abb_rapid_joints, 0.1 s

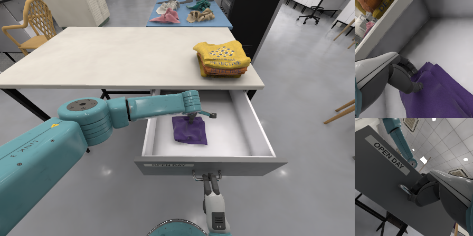R joints -12 27 -58 117 -115 -66 105, 341 -98 688, 86 0 -50, 50 -1 86, 0, tips 16 41 123, 21 54 125, 4 55 125. L joints 89 -1 -93 69 40 -68 75, 623 -66 665, -5 0 -100, -99 10 5, 31, tips 16 -24 124, 21 -70 125, 4 -70 125. Torso joints 127. Base. Head 0 52. Camera 231 0 1169, 62 0 -79, 0 -100 0
T_ROB_R: MoveAbsJ [-11.9,27.0,-58.0,117.5,-115.0,-65.6,104.8], vmax, fine, tool0;
T_ROB_R: g_MoveTo 0.0;
T_ROB_R: Set_thumb [16.1,40.9,123.1];
T_ROB_R: Set_index [21.3,53.9,125.3];
T_ROB_R: Set_middle [3.7,54.8,124.7];
T_ROB_L: MoveAbsJ [88.9,-0.5,-93.4,68.5,39.6,-67.8,74.9], vmax, fine, tool0;
T_ROB_L: g_MoveTo 31.4;
T_ROB_L: Set_thumb [15.6,-23.6,124.3];
T_ROB_L: Set_index [21.1,-70.0,125.2];
T_ROB_L: Set_middle [4.0,-70.0,124.9];
Set_torso [127.1];
Set_base [0.0,0.0,0.0];
Set_head [0.0,51.9];

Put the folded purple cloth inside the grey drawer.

T_ROB_R: MoveAbsJ [-12.4,27.4,-58.3,117.9,-115.5,-66.1,104.7], vmax, fine, tool0;
T_ROB_R: Set_thumb [19.8,69.9,108.1];
T_ROB_R: Set_index [19.3,31.4,113.7];
T_ROB_R: Set_middle [4.7,44.6,119.5];
T_ROB_L: MoveAbsJ [88.8,0.7,-95.0,71.4,34.7,-65.9,76.3], vmax, fine, tool0;
T_ROB_L: g_MoveTo 31.2;
T_ROB_L: Set_thumb [15.5,-23.8,124.3];
T_ROB_L: Set_index [21.2,-69.9,125.2];
T_ROB_L: Set_middle [4.0,-69.9,124.8];
Set_base [0.0,-0.2,0.0];
Set_head [-0.1,51.9];
